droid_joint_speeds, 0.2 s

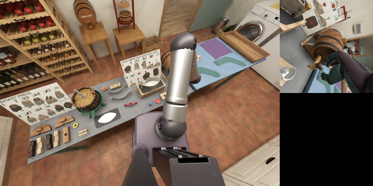R joints 8 58 -37 107 -46 -49 5, 532 -286 187, 24 -47 -85, 92 39 5, 26, tips 15 26 124, 24 67 125, 6 68 126, -10 42 63, -22 40 57. Torso joints 807. Base. Camera 5 152 912, 45 -1 -89, -2 -100 0

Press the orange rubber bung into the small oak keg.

[-0.01, 0.00, -0.03, 0.01, -0.01, -0.02, 0.01, 0.73, 0.000, 0.000, 0.000, 0.000, 0.000, 0.000, 0.000, 0.000, 0.000, 0.000, -0.005, 0.002, 0.004, -0.001, 0.006, 0.000, 0.000, 0.000, 0.00]
